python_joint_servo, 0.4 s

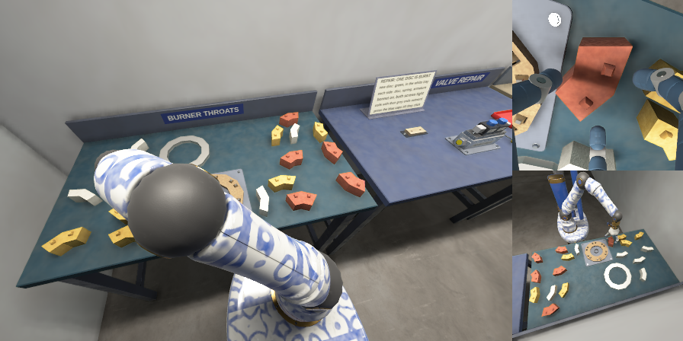R joints -76 31 -32 97 20 58 -41, 352 379 72, 0 1 -100, 21 98 1, 74, tips 0 -45 147, 39 23 147, -39 22 146. Torso joints 485. Base. Camera 14 134 653, 61 -14 -78, -22 -98 0
arm.servo_j([-1.332, 0.547, -0.566, 1.685, 0.342, 1.004, -0.710])
arm.gripper.move(0.074)
arm.move_thumb(0.000, -0.045, 0.147)
arm.move_index(0.039, 0.023, 0.147)
arm.move_middle(-0.039, 0.022, 0.146)
torso.move(0.485)
base.move(0.000, 0.000, 0.000)

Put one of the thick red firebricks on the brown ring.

arm.servo_j([-1.317, 0.594, -0.546, 1.714, 0.375, 0.933, -0.735])
arm.gripper.move(0.061)
arm.move_thumb(0.000, -0.039, 0.146)
arm.move_index(0.032, 0.019, 0.147)
arm.move_middle(-0.033, 0.019, 0.147)
